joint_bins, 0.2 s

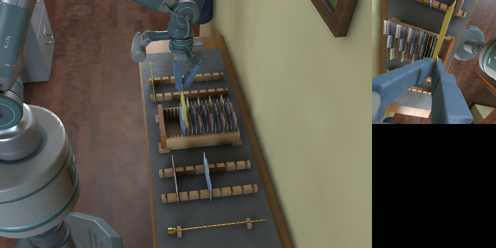R joints 0 19 104 -2 57 -81, 534 -8 233, -2 -3 -100, -99 13 1, 1. Torso joints 221. Base. Camera 305 -898 1041, 18 66 -73, 97 -26 1

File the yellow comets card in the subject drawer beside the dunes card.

114 135 136 126 114 143 0 128 128 128 128
